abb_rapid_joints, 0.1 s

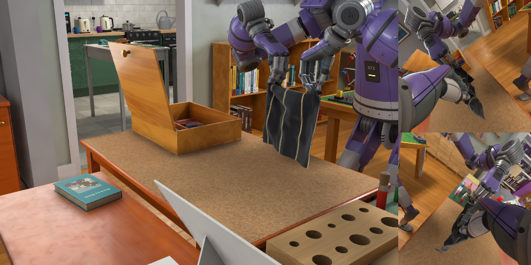R joints 69 41 -31 122 91 -93 -26, 386 -97 1033, 0 0 -100, 0 100 0, 0, tips 17 44 124, 22 57 125, 2 47 125, -12 47 122. L joints 76 40 -43 122 89 -87 -21, 386 58 1032, 0 1 -100, 0 100 1, 0, tips 18 -46 125, 20 -60 125, 4 -49 127, -13 -48 122. Torso joints 453. Base. Camera 1250 754 1239, -54 -79 -30, -82 57 -1
T_ROB_R: MoveAbsJ [68.7,41.4,-31.3,121.9,90.6,-93.3,-25.8], vmax, fine, tool0;
T_ROB_R: g_MoveTo 0.0;
T_ROB_R: Set_thumb [16.6,43.7,123.9];
T_ROB_R: Set_index [22.2,57.4,125.4];
T_ROB_R: Set_middle [2.3,47.2,124.9];
T_ROB_R: Set_ring [-12.2,47.2,121.9];
T_ROB_L: MoveAbsJ [76.3,39.9,-42.5,121.7,88.9,-87.2,-20.5], vmax, fine, tool0;
T_ROB_L: g_MoveTo 0.0;
T_ROB_L: Set_thumb [17.5,-45.7,124.5];
T_ROB_L: Set_index [20.3,-59.7,125.2];
T_ROB_L: Set_middle [4.4,-49.2,126.6];
T_ROB_L: Set_ring [-12.7,-48.1,121.9];
Set_torso [453.1];
Set_base [0.0,0.0,0.0];

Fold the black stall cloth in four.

T_ROB_R: MoveAbsJ [66.3,41.7,-32.2,121.9,88.7,-92.0,-27.9], vmax, fine, tool0;
T_ROB_R: Set_thumb [18.7,69.3,111.3];
T_ROB_R: Set_index [20.0,41.7,119.0];
T_ROB_R: Set_middle [4.7,39.7,120.4];
T_ROB_R: Set_ring [-12.2,47.8,121.9];
T_ROB_L: MoveAbsJ [73.6,40.7,-43.1,121.9,87.3,-85.4,-22.6], vmax, fine, tool0;
T_ROB_L: Set_thumb [18.8,-73.5,111.0];
T_ROB_L: Set_index [19.7,-45.0,119.8];
T_ROB_L: Set_middle [5.0,-38.6,120.8];
T_ROB_L: Set_ring [-12.7,-48.3,121.9];
Set_base [0.0,-0.2,0.0];
